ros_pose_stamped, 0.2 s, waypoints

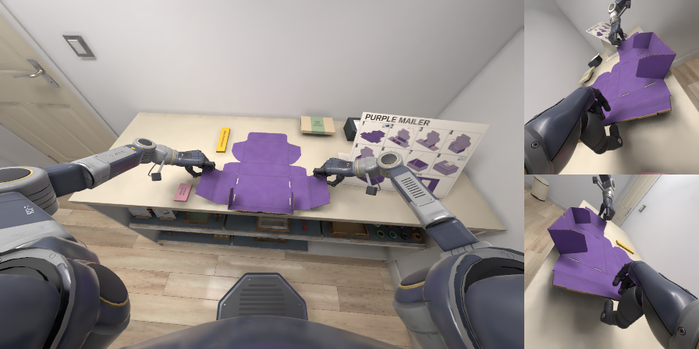R 507 -244 59, 11 27 -96, 38 88 29, 17, tips 17 24 106, 17 70 108, 6 43 74, -10 40 66, -21 39 60. L 544 233 59, 7 -28 -96, -24 93 -29, 17, tips 17 -25 105, 17 -70 107, 6 -44 74, -10 -40 66, -21 -39 60. Base. Head 0 54. Camera 107 0 653, 59 0 -81, 0 -100 0
right_pose: {position: {x: 0.5066, y: -0.2435, z: 0.0595}, orientation: {x: 0.198, y: 0.969, z: 0.145, w: 0.026}}
right_gripper: {position: 0.0170}
right_thumb: {thumb_x: 0.0174, thumb_y: 0.0245, thumb_z: 0.1061}
right_index: {index_x: 0.0168, index_y: 0.0697, index_z: 0.1081}
right_middle: {middle_x: 0.0061, middle_y: 0.0433, middle_z: 0.0740}
right_ring: {ring_x: -0.0098, ring_y: 0.0404, ring_z: 0.0661}
right_little: {little_x: -0.0212, little_y: 0.0392, little_z: 0.0597}
left_pose: {position: {x: 0.5444, y: 0.2334, z: 0.0590}, orientation: {x: -0.124, y: 0.981, z: -0.146, w: 0.018}}
left_gripper: {position: 0.0167}
left_thumb: {thumb_x: 0.0174, thumb_y: -0.0251, thumb_z: 0.1053}
left_index: {index_x: 0.0171, index_y: -0.0699, index_z: 0.1075}
left_middle: {middle_x: 0.0061, middle_y: -0.0437, middle_z: 0.0744}
left_ring: {ring_x: -0.0099, ring_y: -0.0401, ring_z: 0.0663}
left_little: {little_x: -0.0208, little_y: -0.0386, little_z: 0.0598}
base: {forward: 0.0000, left: 0.0000, turn_left: 0.000}
head: {pan: 0.000, tilt: 0.941}

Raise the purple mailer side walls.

right_pose: {position: {x: 0.5272, y: -0.2508, z: 0.0717}, orientation: {x: 0.228, y: 0.967, z: 0.107, w: 0.025}}
right_gripper: {position: 0.0167}
right_thumb: {thumb_x: 0.0166, thumb_y: 0.0242, thumb_z: 0.1060}
right_index: {index_x: 0.0166, index_y: 0.0700, index_z: 0.1076}
right_middle: {middle_x: 0.0061, middle_y: 0.0433, middle_z: 0.0741}
right_ring: {ring_x: -0.0098, ring_y: 0.0399, ring_z: 0.0655}
right_little: {little_x: -0.0207, little_y: 0.0392, little_z: 0.0597}
left_pose: {position: {x: 0.5651, y: 0.2378, z: 0.0721}, orientation: {x: -0.154, y: 0.982, z: -0.106, w: 0.018}}
left_gripper: {position: 0.0177}
left_thumb: {thumb_x: 0.0176, thumb_y: -0.0241, thumb_z: 0.1056}
left_index: {index_x: 0.0170, index_y: -0.0704, index_z: 0.1076}
left_middle: {middle_x: 0.0058, middle_y: -0.0436, middle_z: 0.0747}
left_ring: {ring_x: -0.0100, ring_y: -0.0402, ring_z: 0.0667}
left_little: {little_x: -0.0206, little_y: -0.0389, little_z: 0.0596}
head: {pan: 0.001, tilt: 0.939}
